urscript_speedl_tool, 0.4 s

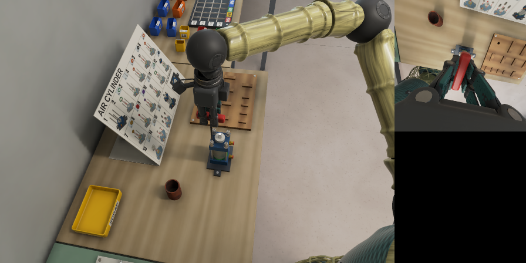R -8 654 493, 0 100 0, 27 0 96, 17. Base. Camera 921, -5 83 56, 100 7 0

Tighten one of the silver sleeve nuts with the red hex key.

speedl(in_tool([0.000, 0.000, 0.007, 0.01, 0.00, -0.93]), a=5)
rq_move(255)
set_base([0.000, 0.000, 0.000])
